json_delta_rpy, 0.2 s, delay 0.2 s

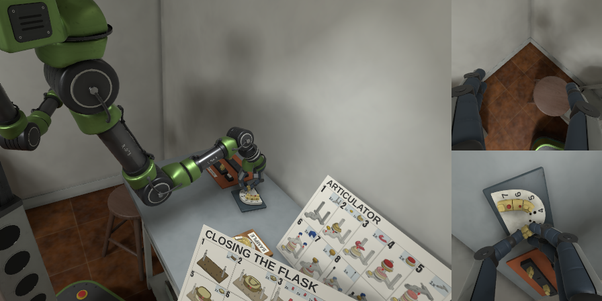R 576 -445 55, 2 7 -100, -58 82 4, 5, tips 0 -12 145, 12 12 147, -12 8 146. L 610 416 53, 57 20 -80, 21 -97 -9, 126, tips 0 75 145, 12 -74 147, -12 -74 147. Base. Camera -331 -768 849, 75 36 -56, 48 -87 9

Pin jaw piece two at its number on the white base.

{"right": {"position": {"x": -0.2, "y": -0.3, "z": -3.2}, "grip": 0.01}}
